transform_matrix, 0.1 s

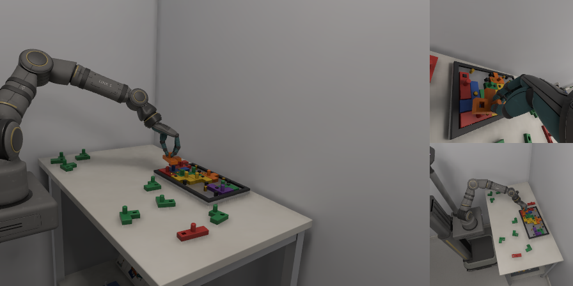R 573 -13 96, 5 -5 -100, 69 -72 7, 6, tips 13 29 105, 20 47 106, 6 48 106. Base. Camera -58 -972 435, 64 73 -25, 76 -64 7
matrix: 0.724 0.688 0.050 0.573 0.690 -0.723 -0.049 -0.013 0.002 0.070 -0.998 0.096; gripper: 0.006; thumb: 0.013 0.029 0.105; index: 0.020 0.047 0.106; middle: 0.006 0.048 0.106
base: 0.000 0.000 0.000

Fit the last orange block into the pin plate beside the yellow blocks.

matrix: 0.662 0.748 0.054 0.570 0.750 -0.660 -0.045 -0.096 0.002 0.070 -0.998 0.093; gripper: 0.000; thumb: 0.014 0.036 0.103; index: 0.020 0.044 0.105; middle: 0.005 0.043 0.104
